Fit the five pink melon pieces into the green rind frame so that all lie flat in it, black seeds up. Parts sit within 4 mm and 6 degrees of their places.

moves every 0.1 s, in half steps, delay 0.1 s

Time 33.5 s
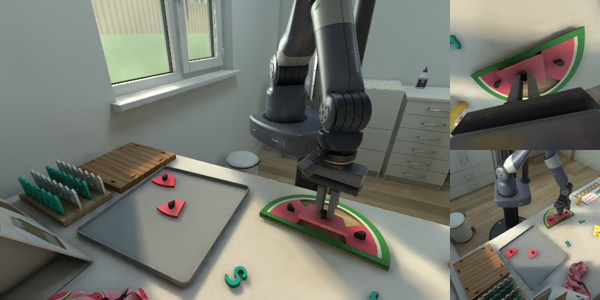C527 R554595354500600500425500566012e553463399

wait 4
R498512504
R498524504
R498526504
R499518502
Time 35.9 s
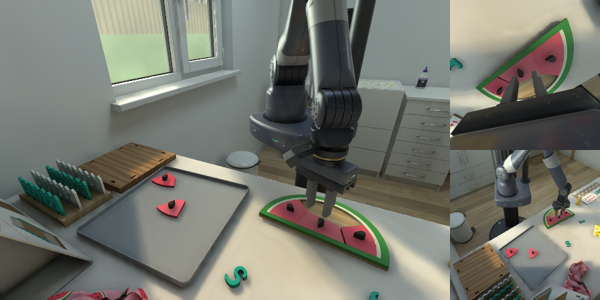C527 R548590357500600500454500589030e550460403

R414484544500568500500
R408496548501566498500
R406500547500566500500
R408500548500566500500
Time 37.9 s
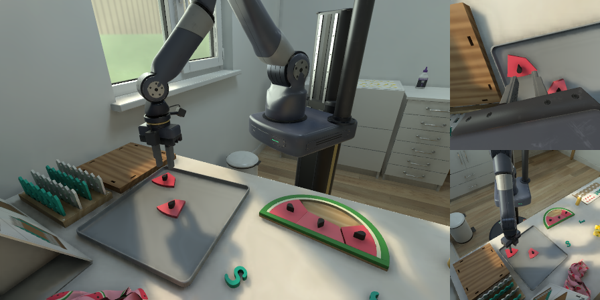C527 R451591403501600500591499458030e496466430

R492524503
R502518501
R502510501
R502504501499500502500
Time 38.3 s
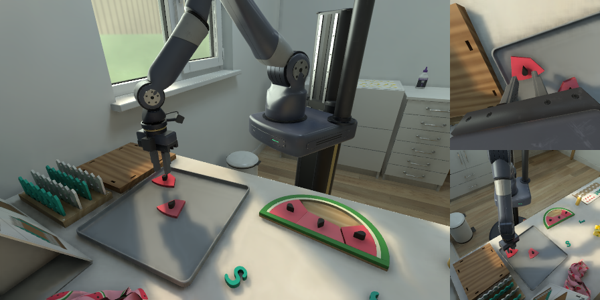C527 R450596403501600500590499456030e494468429

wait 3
R501498503
hold
hold
R504498502
hold
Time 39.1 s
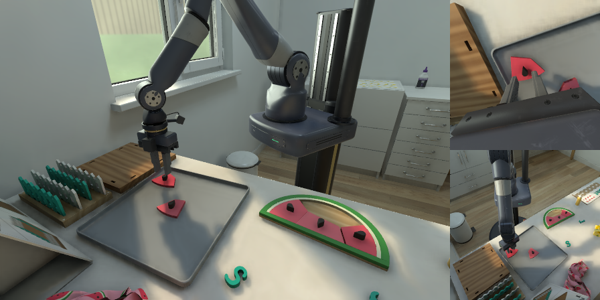C527 R450596404500600500590500455030e494468429

hold
hold
R500512500
R499524497
R501526498
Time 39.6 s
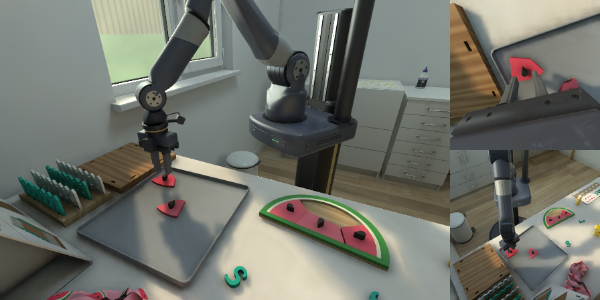C527 R451598403500600500590500455030e493470428

R502518501
R501510503
hold
hold
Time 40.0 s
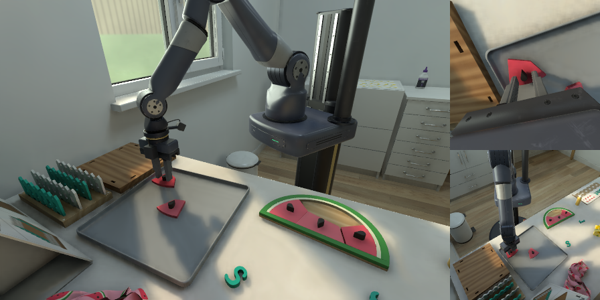C527 R450601403500600500590500455030e491472428

R502498501500500500470
hold
hold
hold
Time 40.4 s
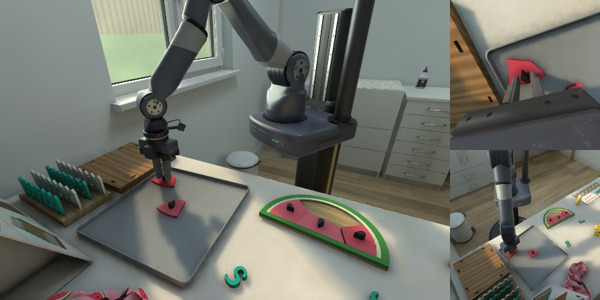C527 R450601403500600500590500455015e491472428

hold
hold
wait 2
R501478503
R504456502500496500500
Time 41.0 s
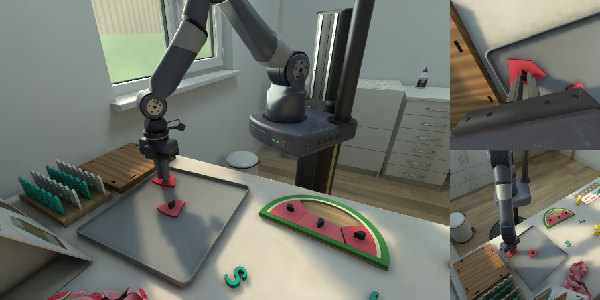C527 R450600403500600500590500455012e492471428

R519436497500480500500
R537432490500462500500
R562452481500444500500
R581482474500432500500
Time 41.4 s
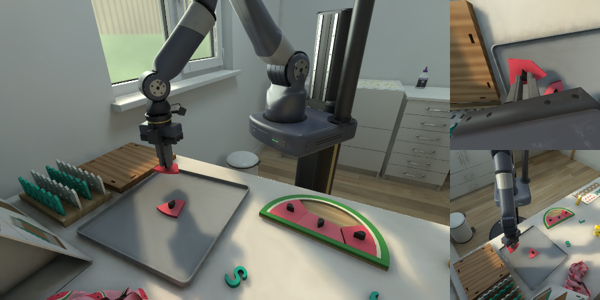C527 R458587401500600500598500481012e502461430

R589496470500426500500
R590498473500426500500
R588498472500426500500
R588498472500426500500
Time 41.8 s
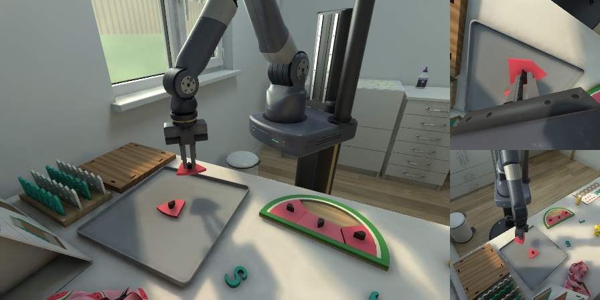C527 R477587395500600500593501537012e512456426

R591500471500426500500
R590500473500426500500
R590500473501426498500
R590498473501426498500
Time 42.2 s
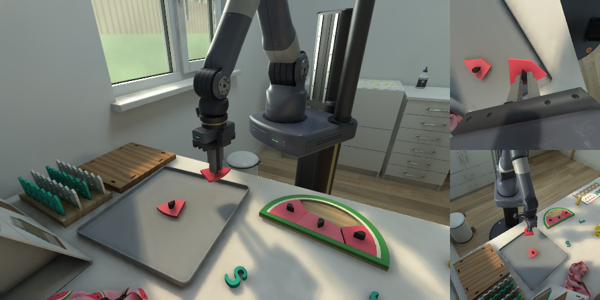C527 R497587388500600500558500581012e522454422

R588498472500426500500
R588498472498426499500
R591498471498424499500
R588500472500426500500
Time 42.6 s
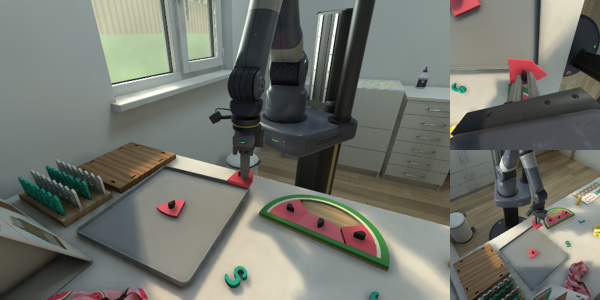C527 R517587382499600500504500600012e533452418

R588500472500426500500
R588500472501426498500
R588498472501426498500
R588498472500426500500
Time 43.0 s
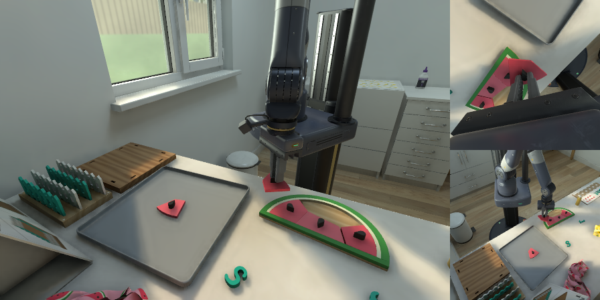C527 R536587376499600500450499587012e544452414

R589498470498426499500
R585502473499430497500
R570510480501440498500
R550518484500452500500
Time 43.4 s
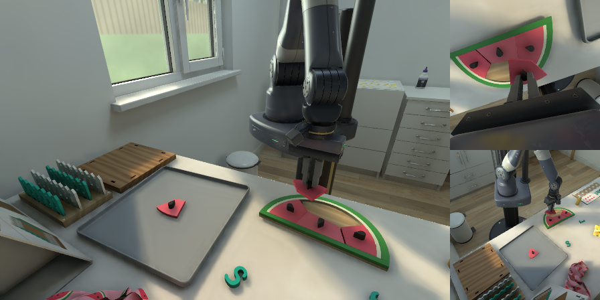C527 R555588371500600500413500549012e554454411

R525524491500474500500
R508526497
R500522500
R497514501
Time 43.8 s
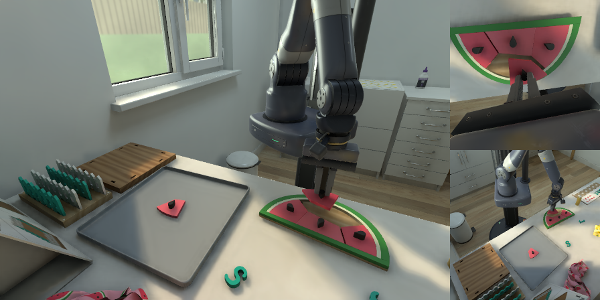C527 R558593369500600500408500539012e556457406

R499506502
R499502502
hold
hold
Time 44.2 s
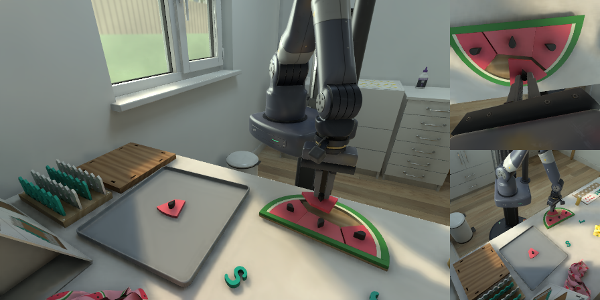C527 R558594369500600500408500539012e556458405

hold
hold
hold
R497498501
hold
hold
R499500502
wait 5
R499512502
R499524502500498500500
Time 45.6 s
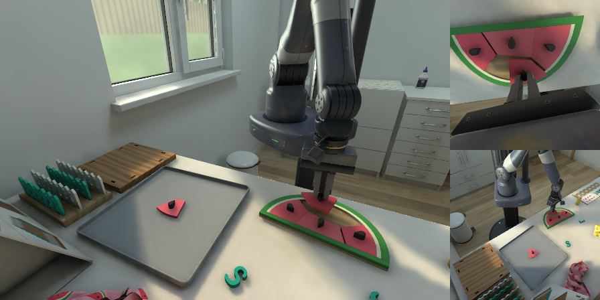C527 R558595369500600500408500539012e556459404

R497526501
R499518502
R498510504498500499500
R500506504
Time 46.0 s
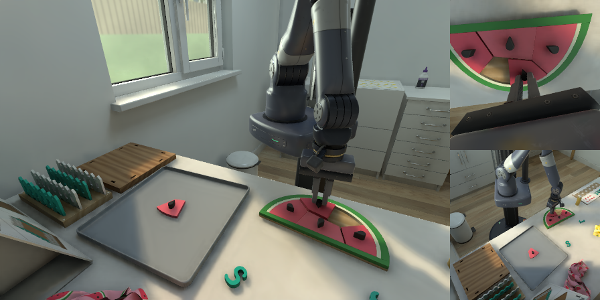C527 R558600369500600500408500538012e555462400

R498504504
R499504502
hold
R499502502
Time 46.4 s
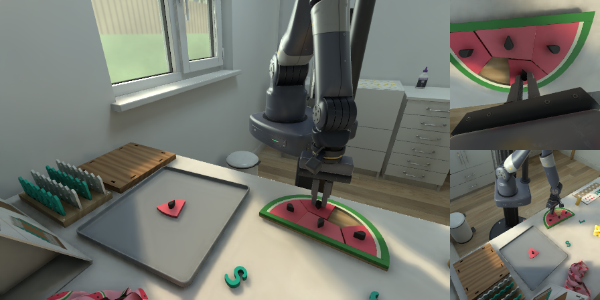C527 R557601370500600500408500538012e555462400

hold
hold
R499502502500500500518
hold
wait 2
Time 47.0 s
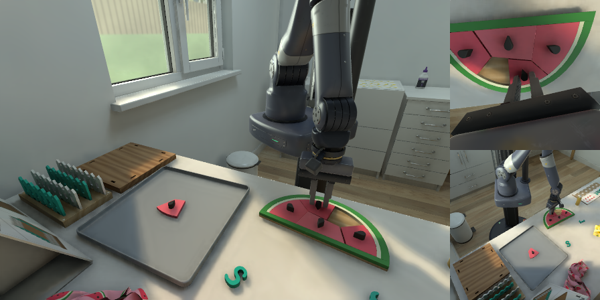C527 R557601370500600500408500539029e555462400

hold
hold
R498488504
R497468503
R480450502500502500500
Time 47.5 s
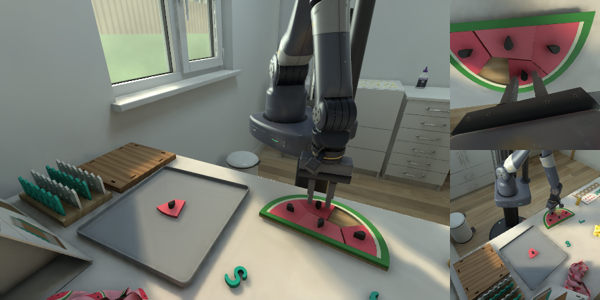C527 R557599370500600500408500538030e555460402

R453444504500504500500
R427456504500506500500
R407476504500506500500
R398494504500504500500
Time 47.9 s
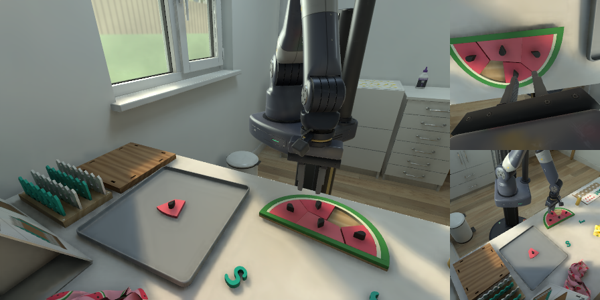C527 R545589370500600500409500542030e547455410

R393500506499504502500
R393500506501504503500
R393498506501504503500
R394500505500504500500
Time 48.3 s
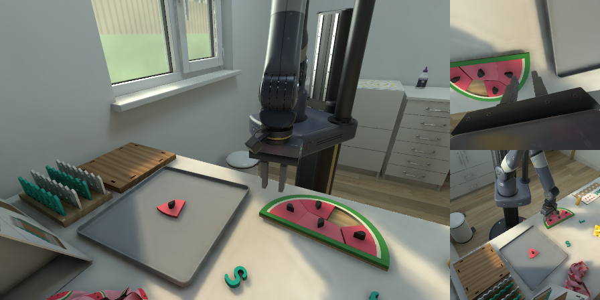C527 R522589370500600500410500544030e534456411

R394500505500506500500
R395500507499506502500
R395498505499504502500
R395498505501504503500
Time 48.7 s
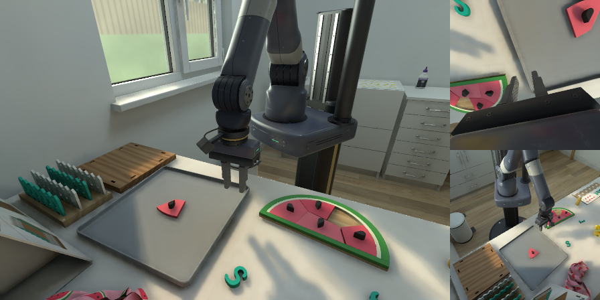C527 R499589371501600500412501548030e521460412

R394498505501504503500
R395500505499504502500
R397500506499506502500
R413506506
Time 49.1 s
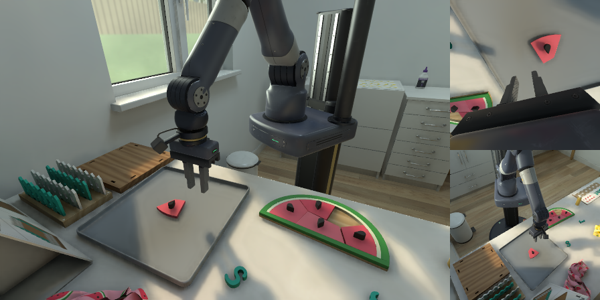C527 R476589371500600500414501551030e510465414

R433516504500504500500
R459522504
R483524504
R497520501
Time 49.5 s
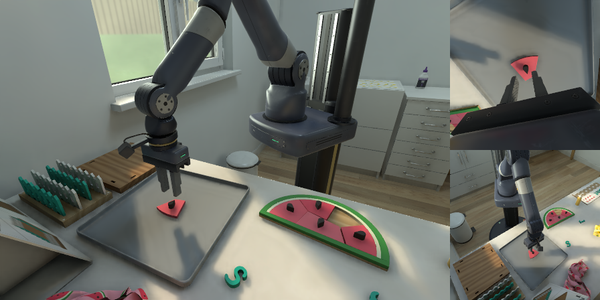C527 R463593372501600500415501553030e503471413

R502514501
R502506501
R502502501
hold
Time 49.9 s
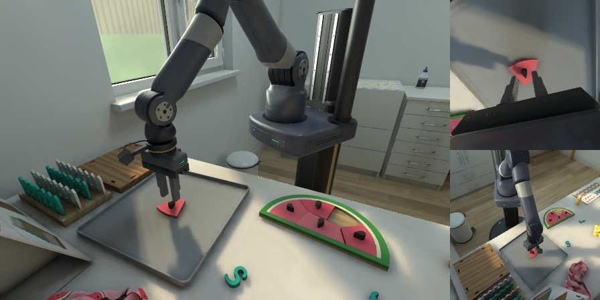C527 R463596372500600500415500553030e502473412

hold
hold
R501498503
hold
R503498503
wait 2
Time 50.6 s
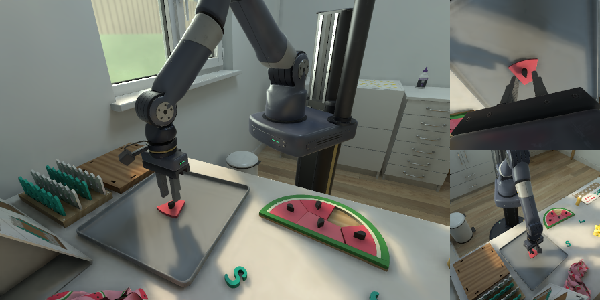C527 R464596372500600500415500553030e502473412

hold
R501512503
R504524502
R502526501
R501518503
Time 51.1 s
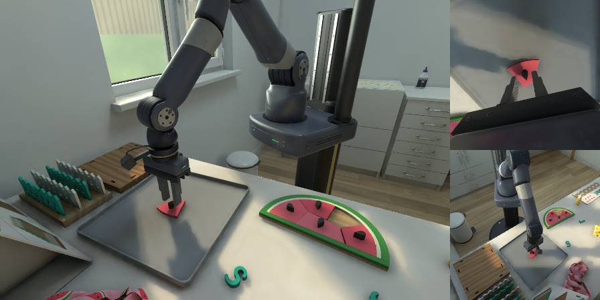C527 R464600372500600500415500553030e501475411

R501510503
hold
hold
R501498503500500500470
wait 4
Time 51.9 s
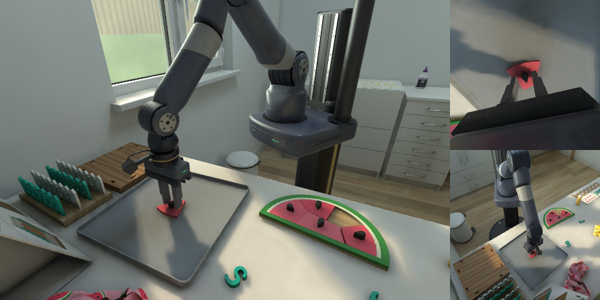C527 R464602372500600500415500553030e501476410

hold
hold
hold
hold
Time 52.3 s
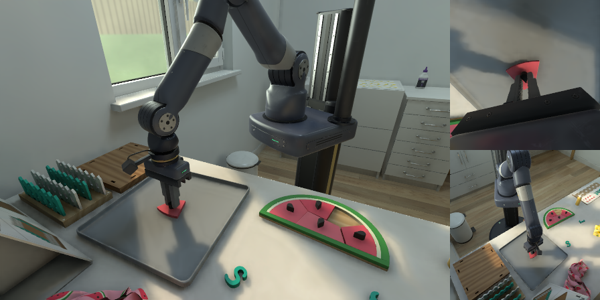C527 R464602372500600500415500553012e501476410

hold
R499476502
R504454502499496502500
R520436500499480502500
R543432497500462500500
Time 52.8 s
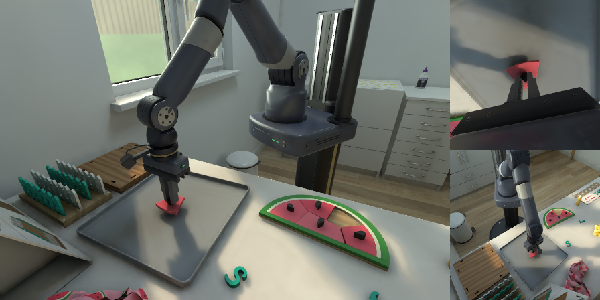C527 R465595372500600500413500550012e504470413

R571452491500446500500
R594482488500432500500
R607496485502426501500
R610498486502426501500
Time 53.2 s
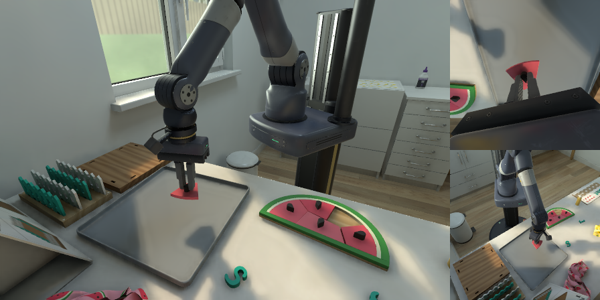C527 R481587370500600500400500508012e516462413

R608498485500426500500
R608498487499426497500
R608500487501426498500
R608498485500426500500
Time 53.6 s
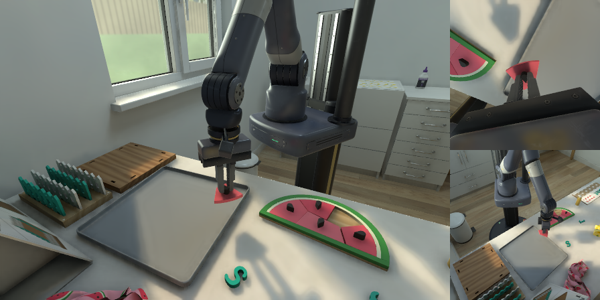C527 R505587367500600500412500453012e528458410

R608498487500426500500
R606498486500426500500
R606500486500426500500
R608500487501426498500
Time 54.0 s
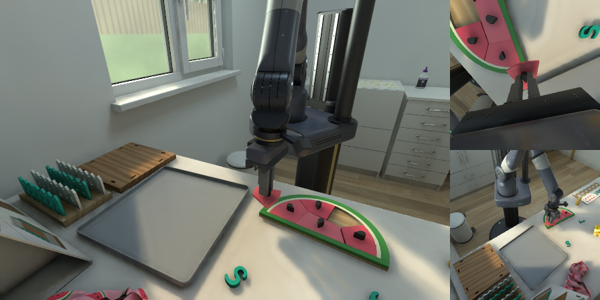C527 R529587363499600500451500413012e541456408

R607498485499426497500
R607498485498426499500
R604498486500426500500
R597500487500428500500
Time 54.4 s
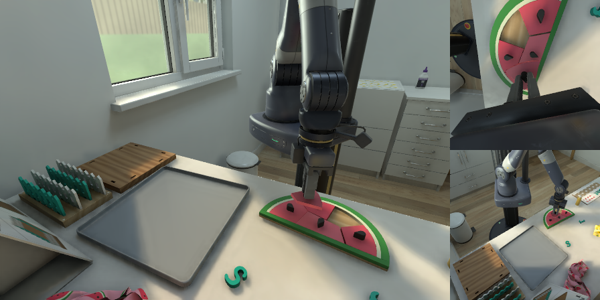C527 R552587360499600500506500400012e554457406

R576510491501440498500
R553520494501454498500
R526524496499474497500
R509526499
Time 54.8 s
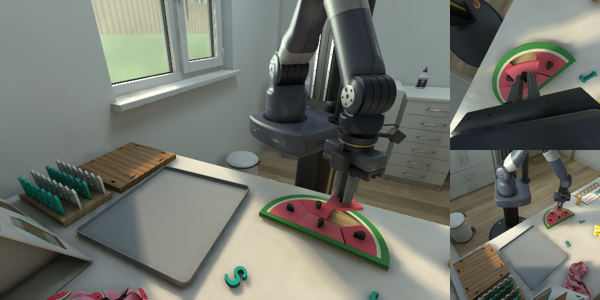C527 R567590358500600500546500411012e561460403

R500522500
R499516502
hold
hold
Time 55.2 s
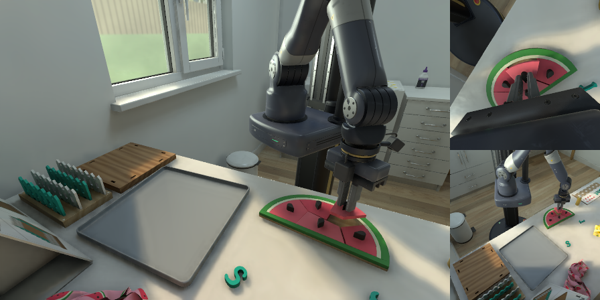C527 R568594358501600500547500412012e561462401

hold
hold
hold
R497500501
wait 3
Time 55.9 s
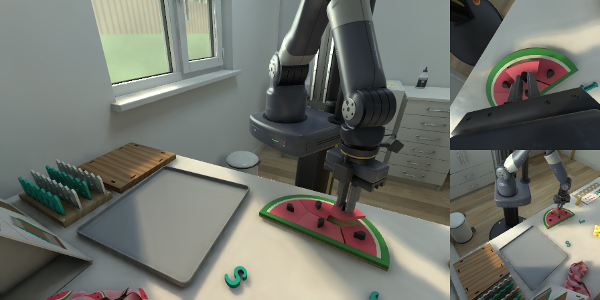C527 R567595358500600500547500412012e561462401

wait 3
R497512501
R497524501
R499524502
R501518503
R501514503
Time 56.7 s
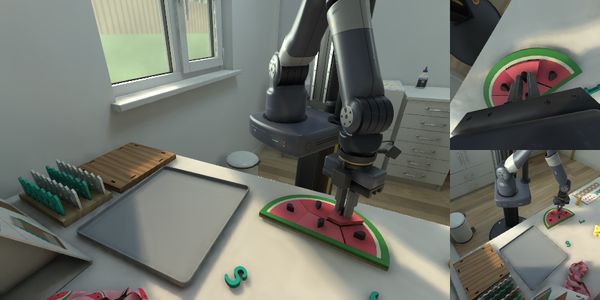C527 R567599358501600500547500412012e561465397

R499510502
R500504500
hold
hold
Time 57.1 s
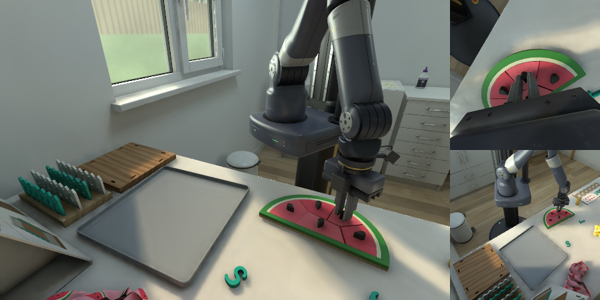C527 R567601358500600500547500412012e561466396

R499500502499500502518
hold
hold
R499500502
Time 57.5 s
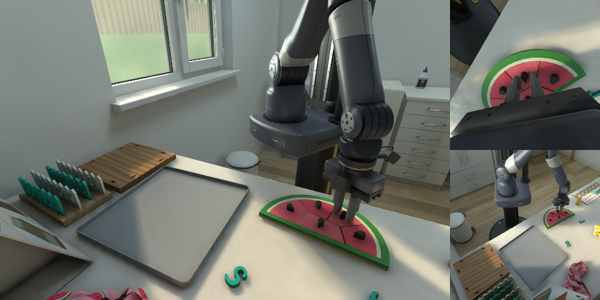C527 R567601358500600500547500412030e562466396

hold
hold
R499488502
R499470502
R499452506498500499530
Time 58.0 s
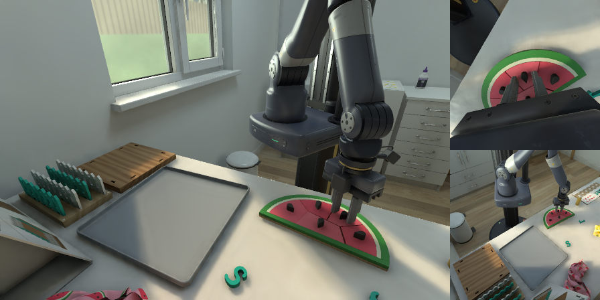C527 R567599358500600500547500412030e561464398

R500440511
R497436518
R497438523
R496440529
